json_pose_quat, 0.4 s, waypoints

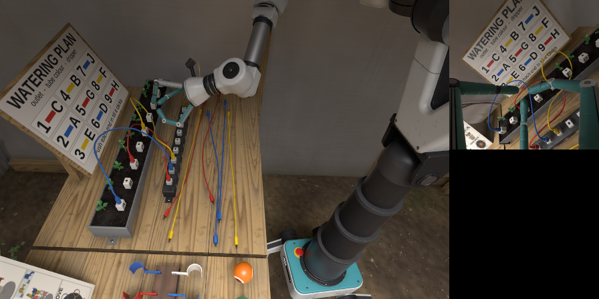R 629 -329 248, 89 -15 -43, -46 -18 -87, 22, tips 0 -18 167, 15 9 167, -15 8 167. Base. Camera 473 331 786, -8 -65 -76, -99 11 1
{"arm": {"position": [0.629, -0.329, 0.248], "rotation": [0.288, -0.624, 0.572, -0.448], "gripper": 0.022, "thumb": [0.000, -0.018, 0.167], "index": [0.015, 0.009, 0.167], "middle": [-0.015, 0.008, 0.167]}, "base": [0.000, 0.000, 0.000]}

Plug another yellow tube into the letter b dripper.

{"arm": {"position": [0.515, -0.206, 0.197], "rotation": [0.301, -0.576, 0.726, -0.223], "gripper": 0.023, "thumb": [0.000, -0.018, 0.168], "index": [0.016, 0.009, 0.167], "middle": [-0.015, 0.009, 0.167]}}
